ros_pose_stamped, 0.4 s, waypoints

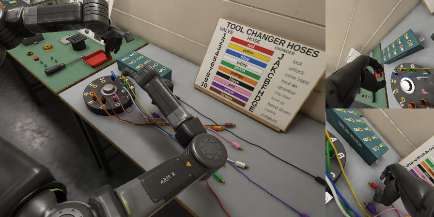R 590 -77 41, 0 0 -100, 100 4 0, 15, tips 17 26 107, 18 68 108, 6 43 74, -10 40 66, -22 39 60. L 562 116 223, -5 34 -94, -99 -14 0, 26, tips 15 -26 124, 24 -67 126, 7 -67 126, -10 -40 66, -22 -39 59. Base. Camera 53 -390 645, 60 33 -73, 49 -87 0
right_pose: {position: {x: 0.5897, y: -0.0771, z: 0.0414}, orientation: {x: 0.693, y: 0.721, z: 0.001, w: 0.000}}
right_gripper: {position: 0.0146}
right_thumb: {thumb_x: 0.0172, thumb_y: 0.0260, thumb_z: 0.1068}
right_index: {index_x: 0.0175, index_y: 0.0677, index_z: 0.1076}
right_middle: {middle_x: 0.0061, middle_y: 0.0434, middle_z: 0.0742}
right_ring: {ring_x: -0.0098, ring_y: 0.0404, ring_z: 0.0663}
right_little: {little_x: -0.0216, little_y: 0.0394, little_z: 0.0599}
left_pose: {position: {x: 0.5618, y: 0.1157, z: 0.2234}, orientation: {x: -0.743, y: 0.646, z: 0.132, w: 0.114}}
left_gripper: {position: 0.0261}
left_thumb: {thumb_x: 0.0151, thumb_y: -0.0261, thumb_z: 0.1244}
left_index: {index_x: 0.0235, index_y: -0.0672, index_z: 0.1258}
left_middle: {middle_x: 0.0065, middle_y: -0.0672, middle_z: 0.1257}
left_ring: {ring_x: -0.0097, ring_y: -0.0399, ring_z: 0.0661}
left_little: {little_x: -0.0215, little_y: -0.0392, little_z: 0.0592}
base: {forward: 0.0000, left: 0.0000, turn_left: 0.000}

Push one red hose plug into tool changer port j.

right_pose: {position: {x: 0.5899, y: -0.0775, z: 0.0357}, orientation: {x: 0.693, y: 0.721, z: 0.001, w: 0.000}}
right_gripper: {position: 0.0142}
right_thumb: {thumb_x: 0.0172, thumb_y: 0.0262, thumb_z: 0.1067}
right_index: {index_x: 0.0175, index_y: 0.0679, index_z: 0.1076}
right_middle: {middle_x: 0.0058, middle_y: 0.0435, middle_z: 0.0736}
right_ring: {ring_x: -0.0098, ring_y: 0.0404, ring_z: 0.0655}
right_little: {little_x: -0.0215, little_y: 0.0394, little_z: 0.0600}
left_pose: {position: {x: 0.5619, y: 0.1157, z: 0.2230}, orientation: {x: -0.743, y: 0.646, z: 0.132, w: 0.114}}
left_gripper: {position: 0.0260}
left_thumb: {thumb_x: 0.0150, thumb_y: -0.0262, thumb_z: 0.1244}
left_index: {index_x: 0.0235, index_y: -0.0679, index_z: 0.1259}
left_middle: {middle_x: 0.0065, middle_y: -0.0671, middle_z: 0.1257}
left_ring: {ring_x: -0.0097, ring_y: -0.0399, ring_z: 0.0656}
left_little: {little_x: -0.0214, little_y: -0.0391, little_z: 0.0592}
base: {forward: 0.0000, left: -0.0001, turn_left: 0.000}
